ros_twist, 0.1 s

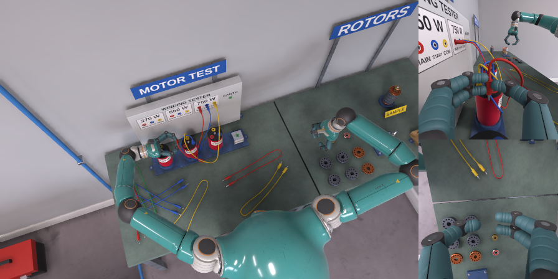R 398 -377 193, 10 20 -98, 100 0 10, 22, tips 0 -20 129, 12 19 130, -12 19 131. L 599 210 191, 1 -100 -6, -100 -1 -5, 4, tips 0 12 130, 12 -8 130, -12 -9 131. Base. Camera -72 202 1548, 42 -9 -90, -30 -95 -5

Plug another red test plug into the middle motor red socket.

right_twist: {linear: {x: 0.000, y: 0.000, z: 0.000}, angular: {x: 0.00, y: 0.00, z: 0.00}}
right_gripper: {position: 0.022}
right_thumb: {thumb_x: 0.000, thumb_y: 0.000, thumb_z: 0.000}
right_index: {index_x: 0.000, index_y: 0.000, index_z: 0.000}
right_middle: {middle_x: 0.000, middle_y: 0.000, middle_z: 0.000}
left_twist: {linear: {x: -0.020, y: -0.068, z: 0.024}, angular: {x: 0.00, y: 0.00, z: 0.00}}
left_gripper: {position: 0.000}
left_thumb: {thumb_x: 0.000, thumb_y: 0.000, thumb_z: 0.000}
left_index: {index_x: 0.000, index_y: 0.000, index_z: 0.000}
left_middle: {middle_x: 0.000, middle_y: 0.000, middle_z: 0.000}
cmd_vel: {linear: {x: 0.000, y: 0.000}, angular: {z: 0.00}}
